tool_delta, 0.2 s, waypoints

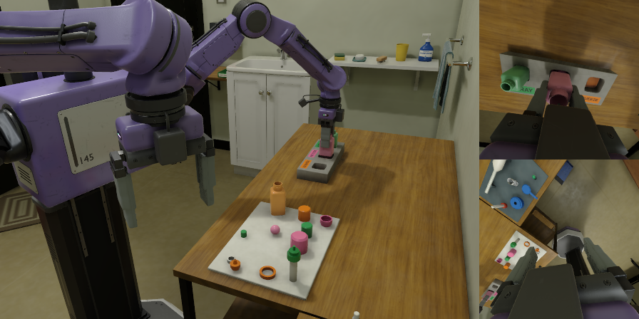R -101 266 433, 0 100 0, -89 0 -46, 94. L 279 506 1197, 0 100 0, -43 0 -90, 43. Base. Camera 595, -1 43 90, 100 3 0

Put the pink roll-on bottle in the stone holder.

R500500500 L500500517500500500496 B500500500
